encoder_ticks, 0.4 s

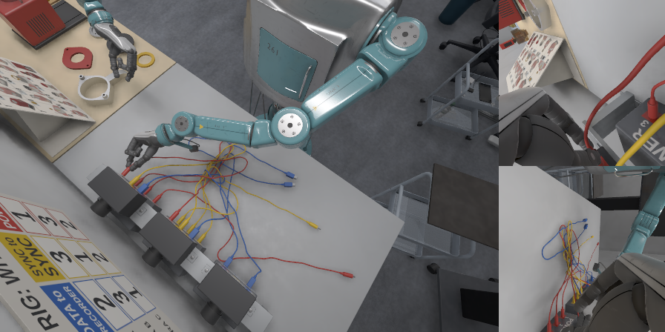R joints 126 88 -129 97 -35 57 40, 470 -384 203, 65 24 -72, -34 94 0, 11, tips 15 28 125, 15 65 126, 6 44 74. L joints 76 -11 -90 53 7 -31 -17, 657 -169 139, 94 6 -34, 1 98 19, 0, tips 17 -39 124, 16 -56 125, 7 -45 63. Torso joints 265. Base. Camera 658 249 809, -31 -20 -93, -62 78 4
3483,3044,581,3155,1655,2696,2507,11,15,28,125,15,65,126,6,44,74,2911,1927,1027,2651,2125,1699,1859,0,17,-39,124,16,-56,125,7,-45,63,265,0,0,2048

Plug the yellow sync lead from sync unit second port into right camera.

3480,3038,579,3148,1661,2695,2502,12,15,29,125,15,65,126,6,43,73,2924,1910,1015,2595,2156,1736,1834,0,16,-47,121,18,-47,122,7,-45,63,265,0,0,2048
